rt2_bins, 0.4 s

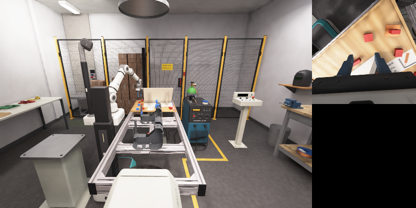R 610 -240 170, 0 -1 -100, 85 -53 0, 51. Base. Camera -1298 -544 638, 95 3 -30, 3 -100 0

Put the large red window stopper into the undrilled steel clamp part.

0 196 114 112 128 127 119 137 128 128 128
